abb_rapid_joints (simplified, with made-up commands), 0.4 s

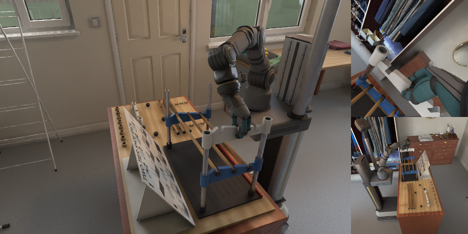R joints -28 33 15 64 23 63 -61, 426 397 326, 2 0 -100, -6 100 -1, 8, tips 14 31 104, 19 52 105, 4 51 103. Torso joints 589. Base. Camera 754 856 704, -25 -82 -51, -95 30 -2
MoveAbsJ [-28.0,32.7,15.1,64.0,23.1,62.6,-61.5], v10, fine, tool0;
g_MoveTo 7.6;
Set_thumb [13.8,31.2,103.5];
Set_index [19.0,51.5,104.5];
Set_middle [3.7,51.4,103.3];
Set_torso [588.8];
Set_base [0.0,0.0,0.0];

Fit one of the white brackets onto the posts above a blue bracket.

MoveAbsJ [-28.2,32.6,15.0,62.7,22.9,63.8,-60.8], v20, fine, tool0;
g_MoveTo 11.1;
Set_thumb [13.8,30.0,103.5];
Set_index [19.2,53.7,104.6];
Set_middle [3.6,53.6,103.4];
Set_base [0.0,0.1,0.0];
